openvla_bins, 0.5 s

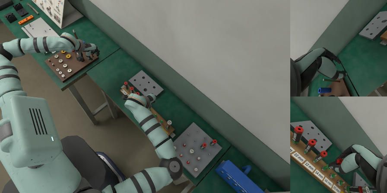R 22 40 1018, 1 45 89, 73 -62 30, 5, tips 13 27 104, 13 52 105, 6 38 53. L -282 -222 1107, 0 46 89, -73 61 -31, 17, tips 13 -19 104, 13 -60 106, 5 -37 62. Base. Camera 1836, 0 -45 -89

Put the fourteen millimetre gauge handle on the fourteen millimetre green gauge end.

128 129 131 128 128 128 0 128 128 128 128 128 128 128 128 128 128 128 128 128 128 128 55 128 128 128 128 128 128 128 128 128 128 128 128
